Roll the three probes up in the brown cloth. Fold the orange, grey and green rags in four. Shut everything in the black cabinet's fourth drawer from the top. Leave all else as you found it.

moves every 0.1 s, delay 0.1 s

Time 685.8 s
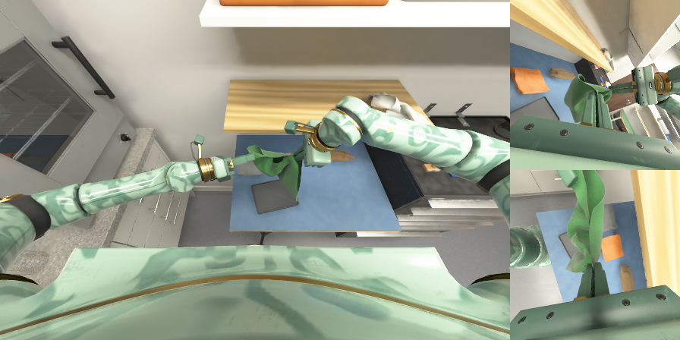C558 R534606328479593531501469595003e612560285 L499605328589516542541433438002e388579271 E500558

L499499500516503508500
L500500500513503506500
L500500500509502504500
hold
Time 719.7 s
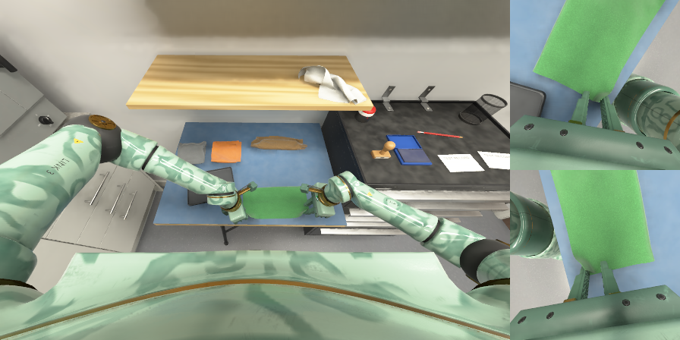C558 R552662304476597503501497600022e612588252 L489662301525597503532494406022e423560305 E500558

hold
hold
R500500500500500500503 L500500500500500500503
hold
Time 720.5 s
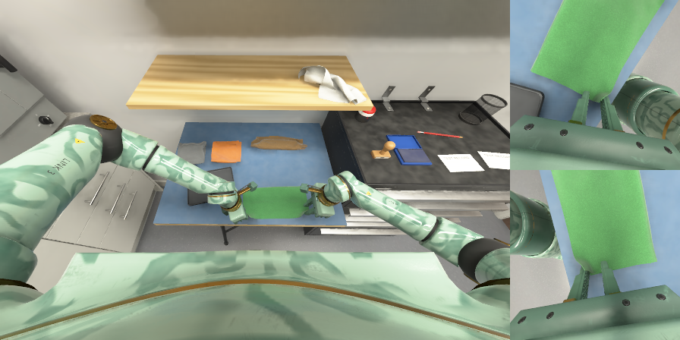C558 R552662304476597501501499600022e612589252 L489662300524597501533493406022e424560305 E500558

R500500499
hold
L500500500500500500503
R500500500500500500503
R500500498 L500500498
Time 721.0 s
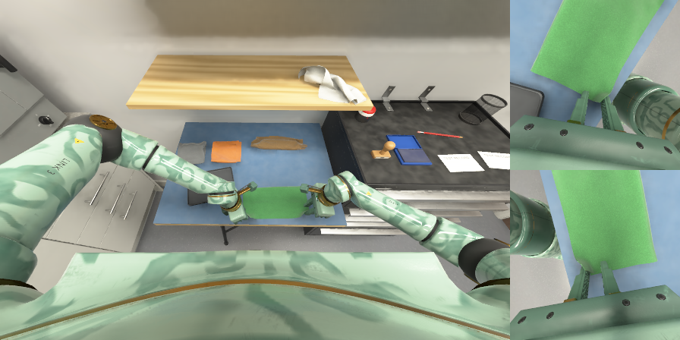C558 R552662304476597501501499600023e612589252 L490662300524597501533493406025e424560305 E500558

R500499495500500500497 L500500496500500500497
R500499492 L499500492
R500499489 L499500489499500500509
R499500488499500500500 L500500488
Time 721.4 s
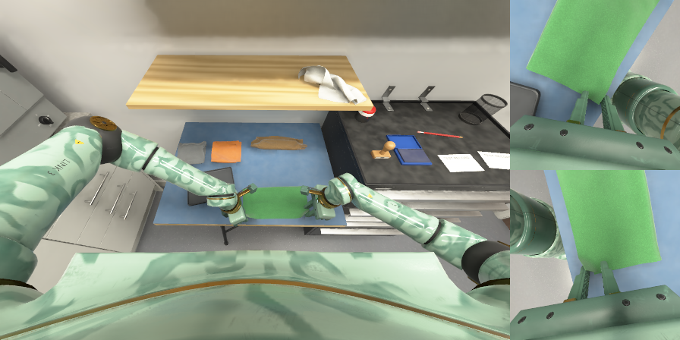C558 R552662302476597502501499600022e613588251 L489662298524597501533493406025e423560304 E500558

R499500488 L500500490
R500500491 L500499492
R500499495 L500499495
R500498498500499500503 L500499497
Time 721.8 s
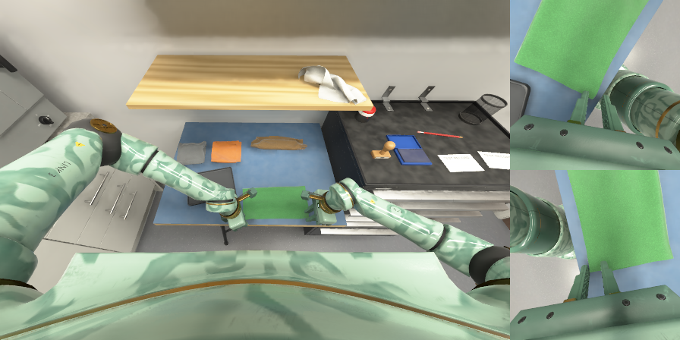C558 R552662297476597501501500600022e614588249 L489662294524597500533492406024e423561304 E500558

R500497499 L500497499
R499495499501500500500 L500495500500500500503
R499494499 L500493500
R499492499 L501492499501500500500
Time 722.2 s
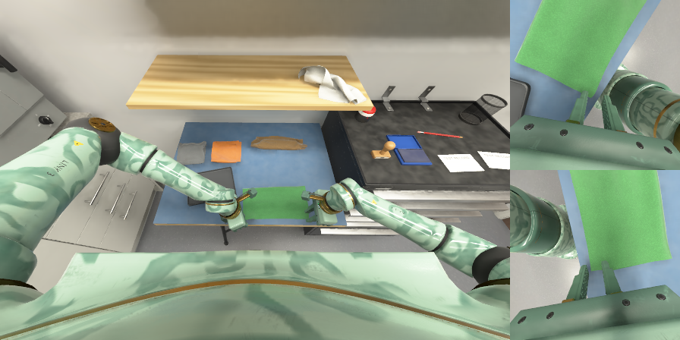C558 R552661297476597501500499600025e615587248 L489661294524597500533492406027e422561304 E500558

R499490500 L501490500
R499488500501500500503 L501489500501500500500
R499487500 L500488500
R499486500501500500500 L500486499501500500503
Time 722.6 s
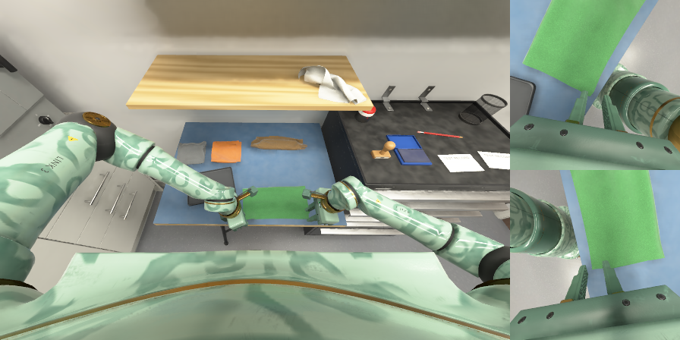C558 R551656297476597502501498600028e616586248 L490657294525597502533493406027e422558305 E500558

R499485500 L501485500
R499486500 L501486500
R500488500501500500500 L501489500
R500492500501500500503 L501493499
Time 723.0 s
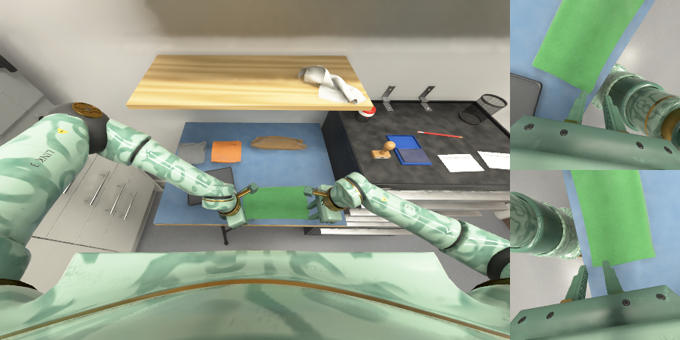C558 R551651297476597503501497600028e618584249 L490651294525597503533494406030e421554306 E500558

L501496500501500500500
Le498502500
hold
hold
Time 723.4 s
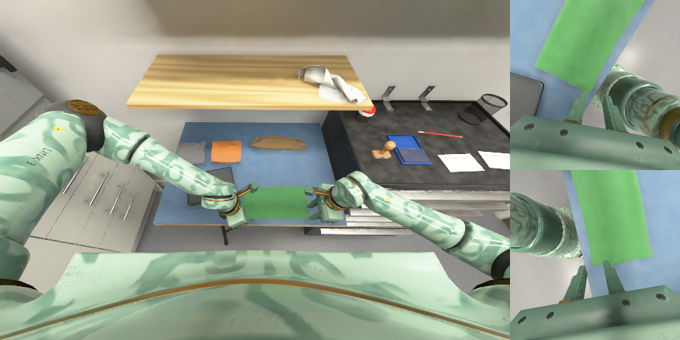C558 R551649297476597504501496600031e618583249 L490649294525597503533495406030e421553306 E500558

hold
hold
B500498495
B499495481
B498490463
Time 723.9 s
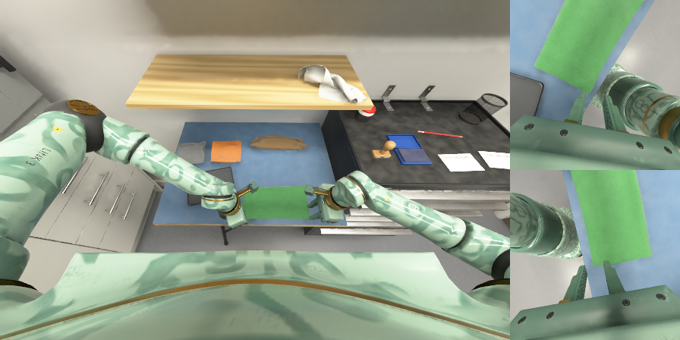C558 R551649297476597504501496600031e619583249 L491649294525597503533495406030e421553306 E500558

B497487449
B497485444
L500500499 B498486447
B498489459
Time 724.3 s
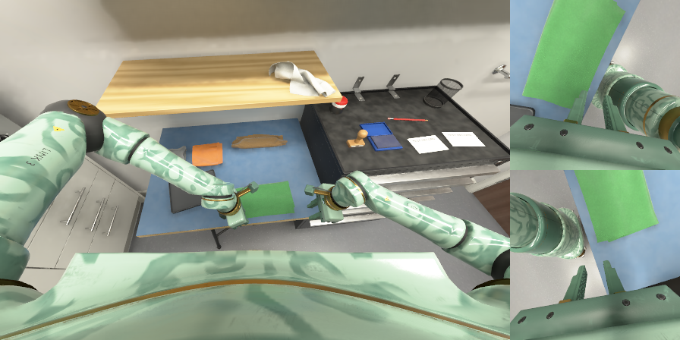C558 R551649297476597504501496600031e618583249 L490649294525597503533495406030e420553306 E500558

B499494478
hold
hold
hold
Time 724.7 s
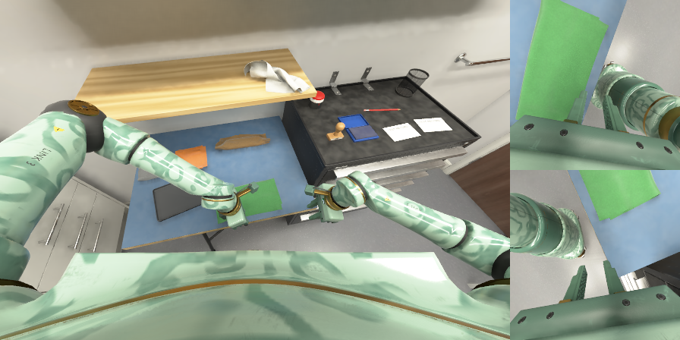C558 R551649297476597504501496600031e618583249 L490649294524597503533495406030e420553306 E500558

hold
hold
hold
hold
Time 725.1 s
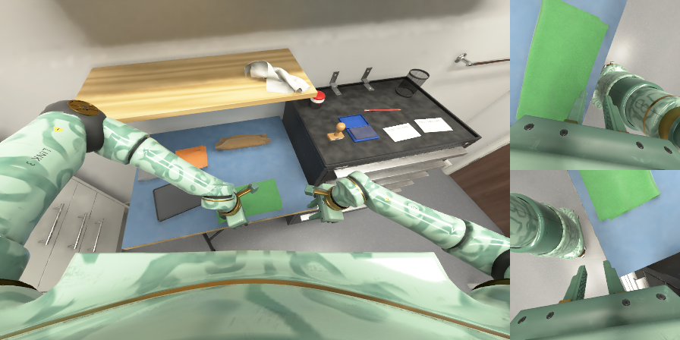C558 R551649297476597504501496600031e618583249 L490649294524597503533495406030e420553306 E500558

hold
L500499499499499500500
L501499497498498499500
L502498494496496499500
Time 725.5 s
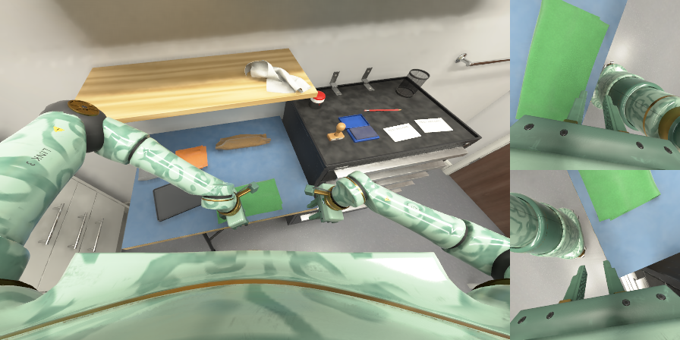C558 R551649297476597504501496600031e618583249 L490649293524597503533494406030e420553306 E500558

L503497491493493499500e500498501
L504496490491491498500e500496501
L505495488489489497500e499497500
L506493485486487497500e498498500
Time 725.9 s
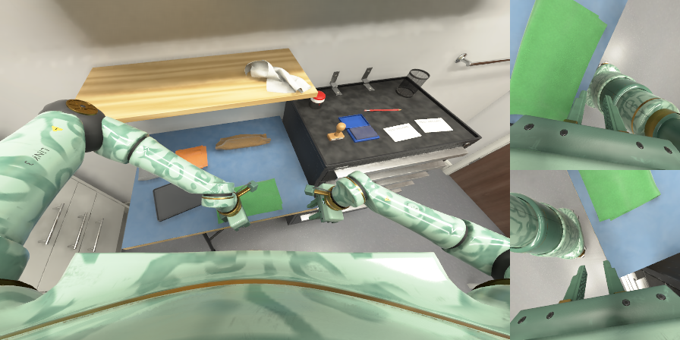C558 R551649297476597504501496600031e618583249 L492648290527596496542485410030e420553306 E500558

L509491484484485497500e498498500
L511488484482482496500e497498500
L514485484481480496500e497497500
L516482484479477496500e497497500
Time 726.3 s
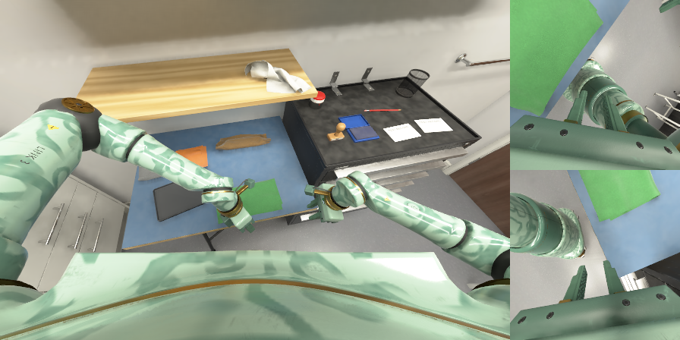C558 R551649297476597504501496600031e618583249 L495644284534592482559464427030e419552306 E500558

L519479486477475495500e496495500
L521477489476473495500e496497499
L523473493474471496500e495497499
L524471497472469496500e495497499
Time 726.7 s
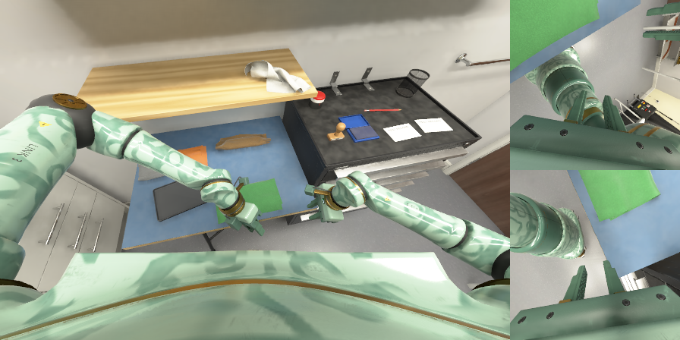C558 R551649297476597504501496600031e618583249 L503636278549582468576443468030e418550306 E500558

L526469504471467496500e495497499
L526467510470465496500e495497499
L525467516469464496500e494497499
L523469523468463497500e494499498
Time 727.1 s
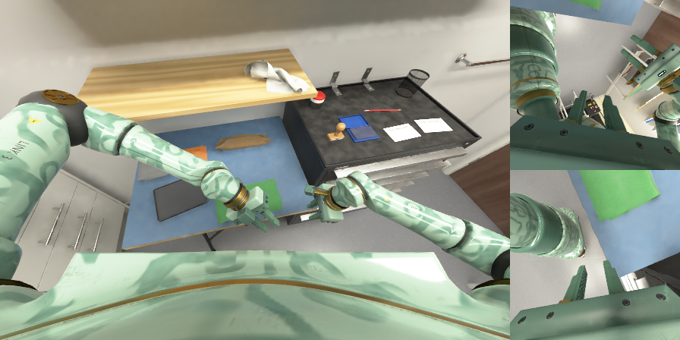C558 R551649297476597504501496600031e618583249 L514623280569564466573439532030e416548306 E500558

L520471530467462497500e494498498
L516474536467461497500
L511478541466459498500
L505483543466459498500
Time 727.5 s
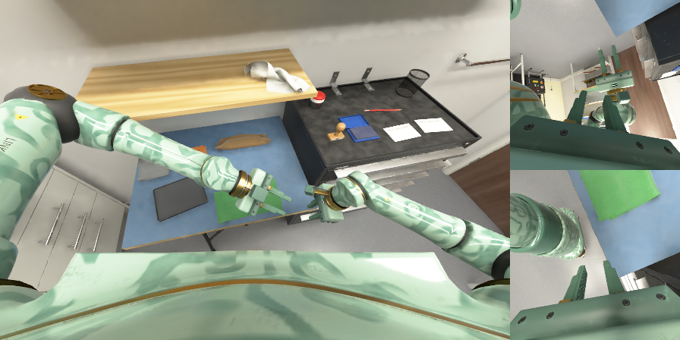C558 R551649297476597504501496600031e618583249 L523610292586549483536467587030e414546305 E500558

L499488544466459499500
L493494543467460500500
L487499542467460500500
L481504538468460501500
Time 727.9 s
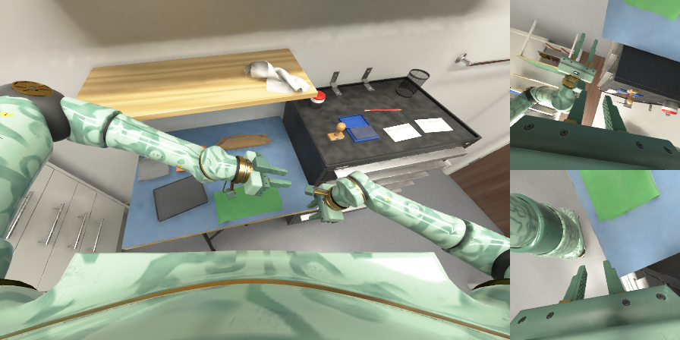C558 R551649297476597504501496600031e618583249 L523605311588547513478515596030e412544305 E500558

L476509532469461502500e494497498
L473512526470463502500
L470515520470463503500
L468515513471464504500e496495499
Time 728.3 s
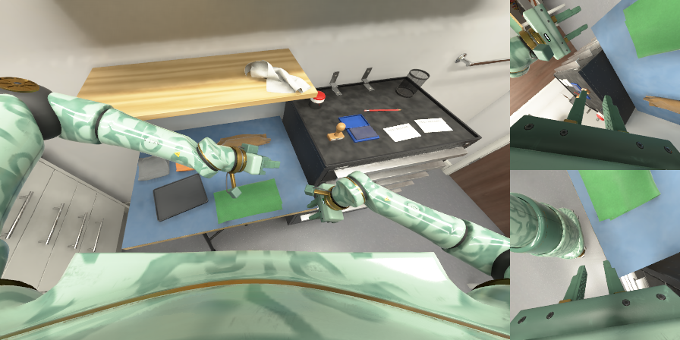C558 R551649297476597504501496600031e618583249 L513608325573560534433552553030e409543304 E500558

L468515505473467505500e496495499
L467515498473468506500e496496499
L469514493475471506500e497496499
L471512488476473507500e497496499
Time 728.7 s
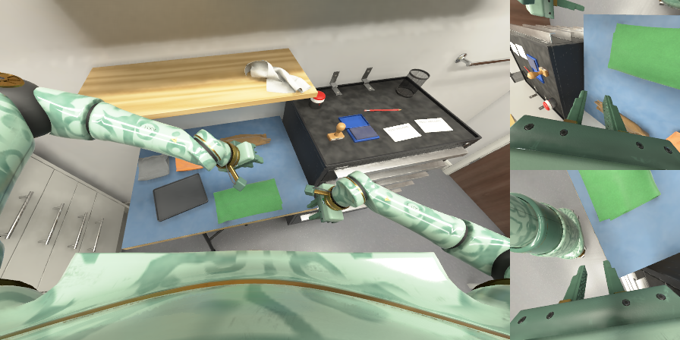C558 R551649297476597504501496600031e618583249 L500615328550578537418556491030e407541304 E500558

L473509485478475507500e497496499
L476507482480477507500e499496500
L478505480481479507500e499495500
L481503480482482507500e499496500
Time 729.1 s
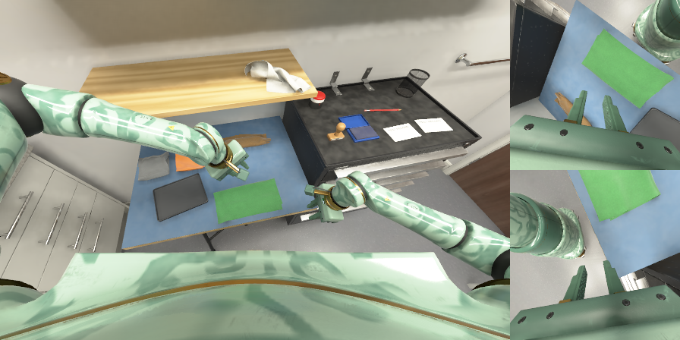C558 R551649297476597504501496600031e618583249 L488619322530592524426539445030e406539303 E500558

L483501480484485507500e500497500
L485500481486487506500e500496500
L488498483488489505500e498498499
L491498486490491505500e499499500
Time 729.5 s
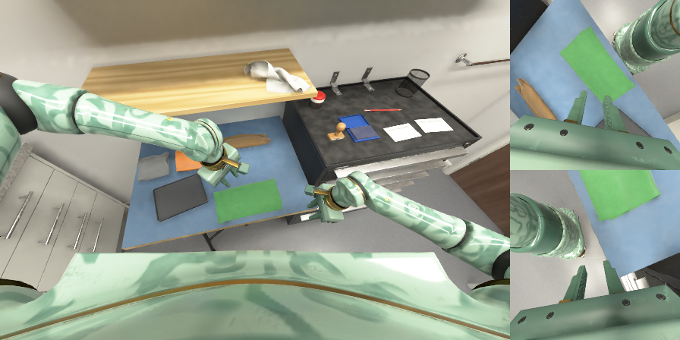C558 R551649297476597504501496600031e618583249 L480620314518598507440516422030e405538303 E500558

L492498488492493504500e500499500
L494498491494495503500e501499500
L496499493496496502500
L498500496497498501500
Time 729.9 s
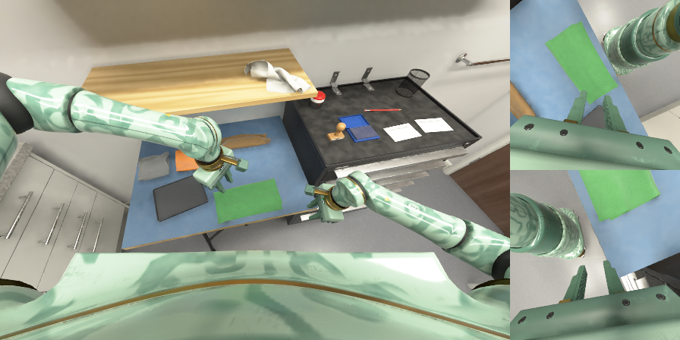C558 R551649297476597504501496600031e618583249 L477619309512599497449503414030e404537302 E500558

hold
L500499500
hold
hold
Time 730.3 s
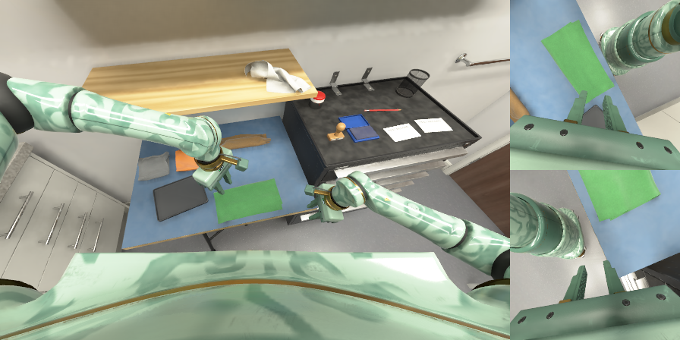C558 R551649297476597504501496600031e618583249 L477619308511599494450500413030e404537302 E500558

hold
R498499500500500501500
R494498499500499503500
R489496499500498505500
R484493499500497508500e501499501
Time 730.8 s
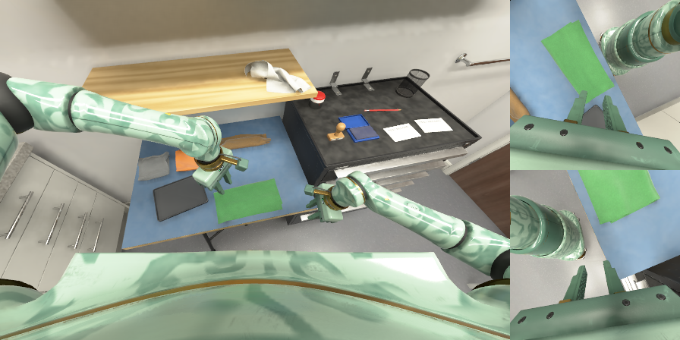C558 R549648297473596504500496600031e618583249 L477619308511599494450501413030e404537302 E500558

R479490499501496511500e501498502
R474487499501496514500e501499501
R469483499502496517500e500500500
R466478500502496520500e500500500
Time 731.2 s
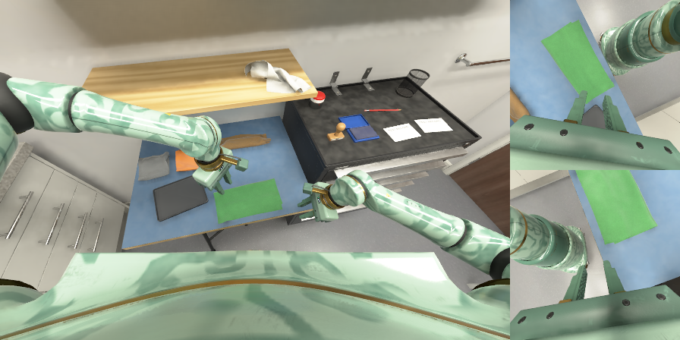C558 R540644297457590503495494600031e618583249 L477619308511599494450501413030e404537302 E500558

R463473501503497523500e500499501
R461466503503499525500e501500501
R463460505503501526500e500500501
R464454509504503528500e500500501
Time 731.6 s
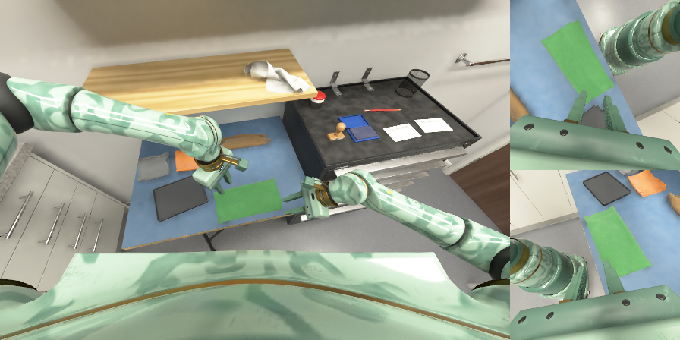C558 R524632297430571505495488599031e618583250 L477619308511599494450501413030e404537302 E500558

R467449514504506530500e500499501
R473445519504510530500e500500501
R480444525503513529500e500500500
R488445529502516528500e499501500
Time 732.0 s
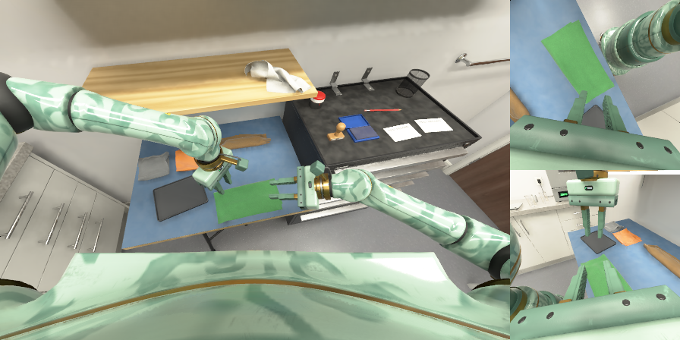C558 R511610304409537517511484598031e618583251 L477619308511599494450501413030e404537302 E500558

R497448535501520526500e499501500
R506454539498523523500e499501500
R514462541496525520500e499501500
R521473542494526517500e498502500
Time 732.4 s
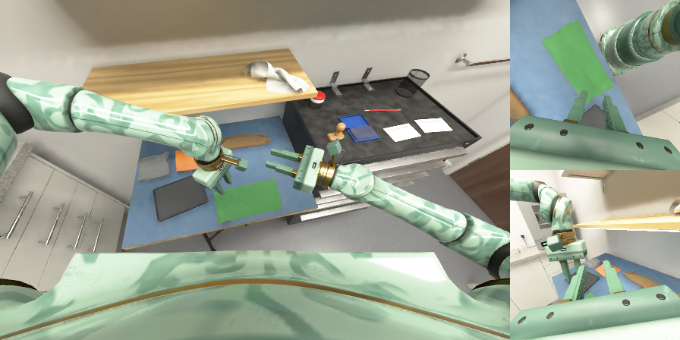C558 R511590320410504544544494590031e618583252 L477619308511599494450501413030e404537302 E500558

R526485541491527513500e498503500
R530497538487528509500e498502501
R533510533484527504500e499502501
R533519526483524500500e499501501
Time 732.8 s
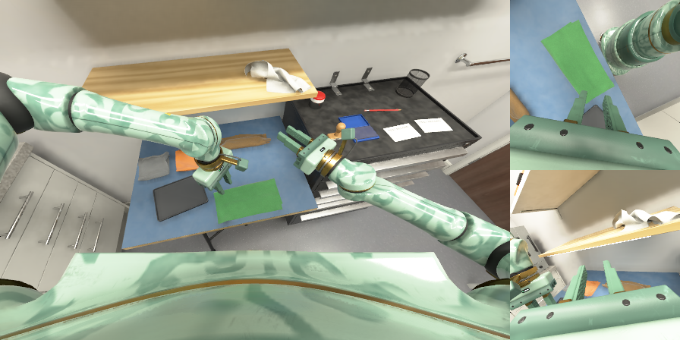C558 R523585336434500575574515566031e618583253 L477619308511599494450501413030e404537302 E500558

R531527518481522497500e498501501
R529533510479519495500e498501502
R526537501478516492500e499501502 L500500499
R523538494477513490500e499500503
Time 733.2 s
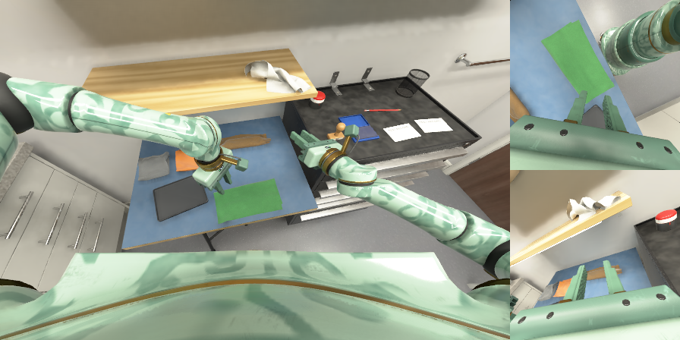C558 R536597343459526587590526535031e617583253 L477619308511599494450501413030e404537302 E500558

R519536488478509489500e498500503
R516534483478506489500e499500503
R513531479479503489500e499500503
R511528477480501489500e499501502
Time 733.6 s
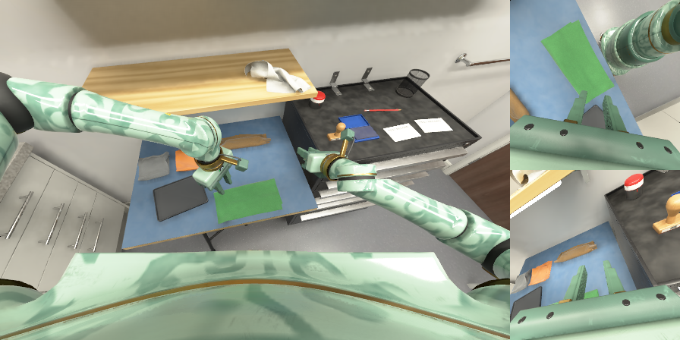C558 R543612337475557578597519517031e617583254 L477619308511599494450501413030e404537302 E500558

R509524477482499490500e499501502
R508519478485498492500e499500502
R506515480487498493500e500500502
R505511482489497494500e499500502
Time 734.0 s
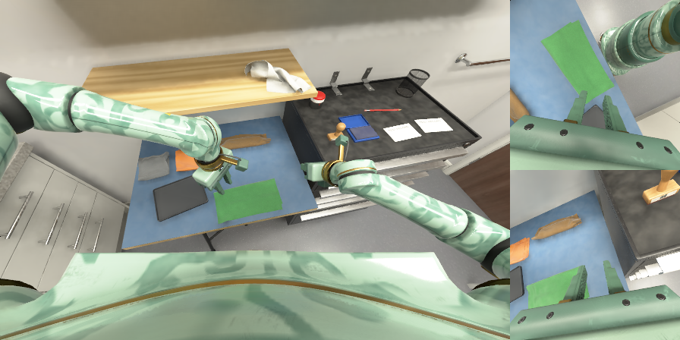C558 R547622328483577562598510515031e617583254 L477619308511599494450501413030e404537302 E500558

R503508485491497495500
R503506489493498496500
R502503494496499497500
R501501497
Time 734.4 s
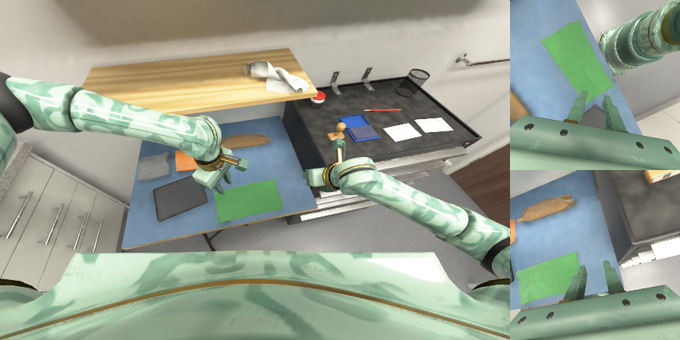C558 R549625322486585551598506517031e617583255 L477619308511599494450501413030e404537302 E500558

hold
hold
hold
R500502500e498505498 L500503500
R500509500e497513497 L500509500e499512501
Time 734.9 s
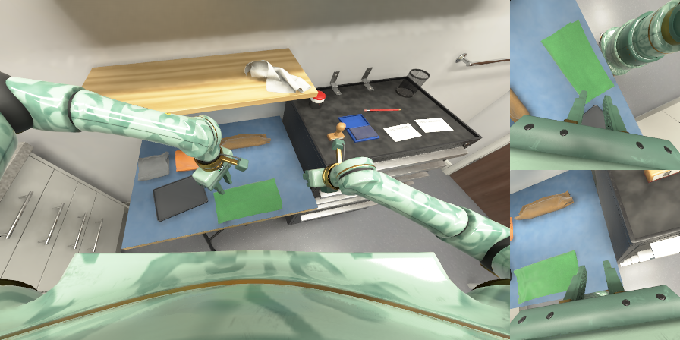C558 R549625322487585551598505517031e617583255 L477619308511599494450501413030e404537302 E500558

R500517500e497522497 L500516500e498521501
R500523500e497527497 L500522500e498527502
R500527500e497529496 L500527500e499530503
R500526500500500500500e497528497 L500526499e499528503
